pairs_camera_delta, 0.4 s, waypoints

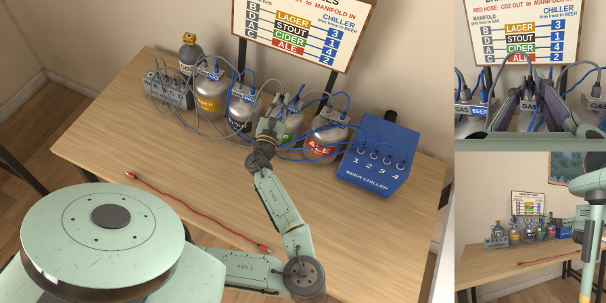R 177 -170 1148, 33 -87 35, 94 30 -14, 15. Base. Camera 1950, 1 -52 -85

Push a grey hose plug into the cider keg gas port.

position x=+13 y=-36 z=+20 rotation rx=-9.0 ry=+3.4 rz=+5.4 grip=-15 | base forward=+0 left=+0 turn_left=+0.0
